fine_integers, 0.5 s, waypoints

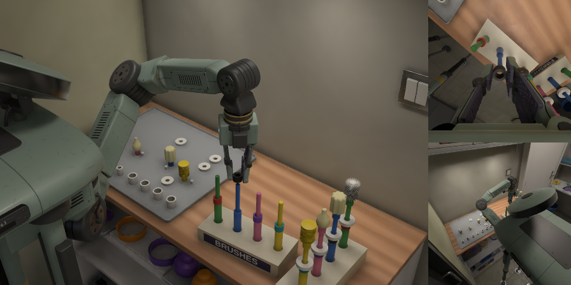R 527 -236 221, 0 0 -100, 72 -70 0, 21. Base. Camera -240 -874 993, 60 56 -57, 67 -74 -2
52651,-23640,22104,-28926,-12173,-3,2102,0,0,0

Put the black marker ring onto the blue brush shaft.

52682,-23667,20166,-28928,-12162,0,1632,-16,-7,-1
